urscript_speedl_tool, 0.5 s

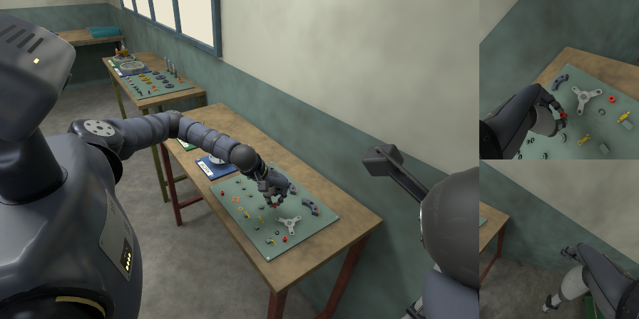R 240 316 142, 0 100 0, 95 0 30, 96, tips 15 -12 123, 21 106 124, 4 106 125, -13 107 122, -28 104 102. L 113 618 599, 0 100 0, -95 0 -31, 2, tips 15 -34 124, 16 -57 126, 6 -44 69, -10 -42 60, -22 -40 55. Base. Camera 672, 0 60 80, 100 0 0

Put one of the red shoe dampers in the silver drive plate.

speedl(in_tool([0.000, 0.000, 0.000, 0.00, 0.00, 0.00]), a=5) # right
rq_move(0) # right
set_thumb([0.000, 0.000, 0.000]) # right
set_index([0.000, 0.000, 0.000]) # right
set_middle([0.000, 0.000, 0.000]) # right
set_ring([0.000, 0.000, 0.000]) # right
set_little([0.000, 0.000, 0.000]) # right
speedl(in_tool([-0.206, 0.040, -0.060, 0.00, 0.00, -0.02]), a=5) # left
rq_move(255) # left
set_thumb([0.000, 0.000, 0.000]) # left
set_index([0.000, 0.000, 0.000]) # left
set_middle([0.000, 0.000, 0.000]) # left
set_ring([0.000, 0.000, 0.000]) # left
set_little([0.000, 0.000, 0.000]) # left
set_base([0.000, 0.000, 0.000])
